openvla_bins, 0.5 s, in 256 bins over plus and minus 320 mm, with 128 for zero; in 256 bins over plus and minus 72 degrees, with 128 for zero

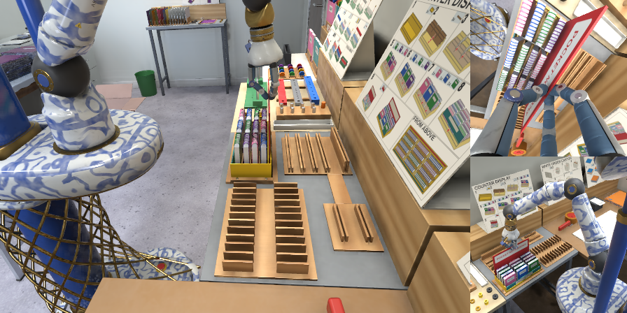R 97 -174 818, 18 83 52, 98 -9 -19, 0, tips 0 -9 146, 6 3 146, -4 4 146. Base. Camera 507, -6 -83 -55

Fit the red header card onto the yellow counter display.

129 138 134 128 128 128 53 128 128 128 128 128 128 128 128 128 128 128 128
